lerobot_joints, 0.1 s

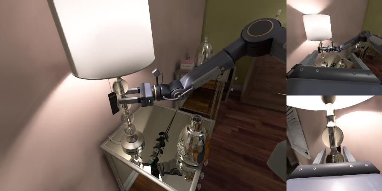R joints 42 64 35 76 110 34 4, 744 -289 289, 94 35 0, 35 -94 0, 56. L joints -16 -2 -8 136 99 45 34, 381 20 490, 48 -87 -11, -88 -47 -11, 110. Torso joints 500. Camera 496 110 579, 31 -78 -54, -95 -30 -10
{"right_j1.pos": 41.8, "right_j2.pos": 63.6, "right_j3.pos": 35.2, "right_j4.pos": 76.3, "right_j5.pos": 109.7, "right_j6.pos": 34.2, "right_j7.pos": 4.5, "right_grip.pos": 50, "left_j1.pos": -15.9, "left_j2.pos": -2.0, "left_j3.pos": -7.6, "left_j4.pos": 135.8, "left_j5.pos": 99.4, "left_j6.pos": 45.1, "left_j7.pos": 34.3, "left_grip.pos": 100, "t1.pos": 500.3}

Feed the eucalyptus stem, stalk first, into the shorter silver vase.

{"right_j1.pos": 46.5, "right_j2.pos": 59.7, "right_j3.pos": 36.4, "right_j4.pos": 83.3, "right_j5.pos": 109.3, "right_j6.pos": 35.0, "right_j7.pos": 3.3, "right_grip.pos": 50, "left_j1.pos": -15.9, "left_j2.pos": -2.0, "left_j3.pos": -7.6, "left_j4.pos": 135.9, "left_j5.pos": 99.4, "left_j6.pos": 45.2, "left_j7.pos": 34.2, "left_grip.pos": 100, "t1.pos": 500.9}
